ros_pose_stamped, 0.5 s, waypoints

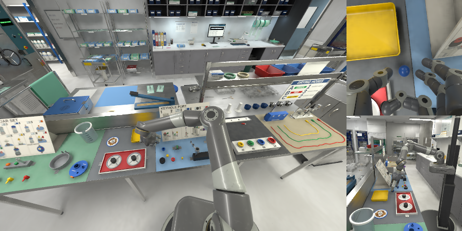R 501 457 50, 28 5 -96, 19 -98 0, 52, tips 0 -39 176, 30 48 178, 0 37 178, -30 -25 119. Base. Camera 21 175 839, 71 15 -68, 21 -98 0
pose: {position: {x: 0.5015, y: 0.4574, z: 0.0500}, orientation: {x: -0.985, y: -0.093, z: -0.145, w: 0.013}}
gripper: {position: 0.0524}
thumb: {thumb_x: 0.0000, thumb_y: -0.0390, thumb_z: 0.1758}
index: {index_x: 0.0303, index_y: 0.0484, index_z: 0.1780}
middle: {middle_x: 0.0000, middle_y: 0.0367, middle_z: 0.1782}
ring: {ring_x: -0.0303, ring_y: -0.0251, ring_z: 0.1187}
base: {forward: 0.0000, left: 0.0000, turn_left: 0.000}

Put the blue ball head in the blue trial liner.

pose: {position: {x: 0.5007, y: 0.4573, z: 0.0346}, orientation: {x: -0.985, y: -0.093, z: -0.146, w: 0.014}}
gripper: {position: 0.0473}
thumb: {thumb_x: 0.0000, thumb_y: -0.0328, thumb_z: 0.1758}
index: {index_x: 0.0303, index_y: 0.0425, index_z: 0.1780}
middle: {middle_x: 0.0000, middle_y: 0.0318, middle_z: 0.1782}
ring: {ring_x: -0.0303, ring_y: -0.0250, ring_z: 0.1186}
